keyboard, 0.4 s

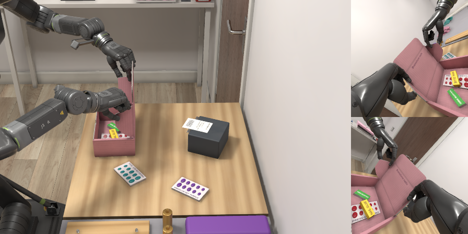R -167 825 1225, 32 90 29, 62 -43 65, 10, tips 14 28 123, 16 63 124, 6 44 72, -10 40 64, -21 39 58. L -170 824 1443, 35 90 -26, -66 43 62, 15, tips 15 -26 125, 15 -68 125, 6 -44 75, -10 -40 66, -21 -39 60. Base. Camera 1000, 0 57 83, 100 -1 0

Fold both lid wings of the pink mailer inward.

R> a2 w15 i3 e27 x3 thumb -1 -3 1 index -1 3 1 middle 0 0 -3 ring 0 0 -3 little 0 0 -2 L> a2 s17 k4 q27 l1 x2
